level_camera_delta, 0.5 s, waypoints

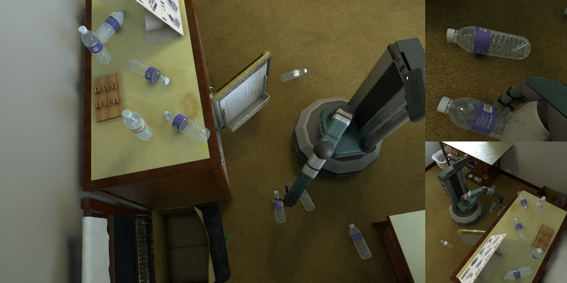R 228 1860 264, -59 79 16, 76 61 -24, 72, tips 15 4 124, 21 91 125, 4 91 126. Base. Camera 2001, -11 93 35, 99 12 0

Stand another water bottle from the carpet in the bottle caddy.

R539516469511458492499t500500500i500500500m500500500 B500500500
